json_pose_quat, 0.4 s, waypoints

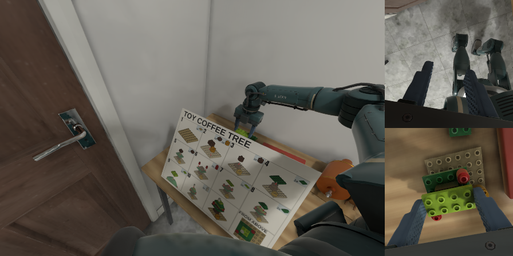R 505 -450 87, 0 0 -100, -90 -43 0, 63. L 285 269 500, 0 -1 -100, -7 -100 1, 42. Base. Camera 108 -31 554, 71 -28 -65, -37 -93 0
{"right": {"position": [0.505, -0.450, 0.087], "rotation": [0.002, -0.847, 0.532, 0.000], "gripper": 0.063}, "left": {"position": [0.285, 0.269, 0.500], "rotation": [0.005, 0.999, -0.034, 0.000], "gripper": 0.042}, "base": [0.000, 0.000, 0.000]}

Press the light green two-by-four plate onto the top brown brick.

{"right": {"position": [0.505, -0.450, 0.075], "rotation": [-0.002, -0.844, 0.536, -0.002], "gripper": 0.053}}
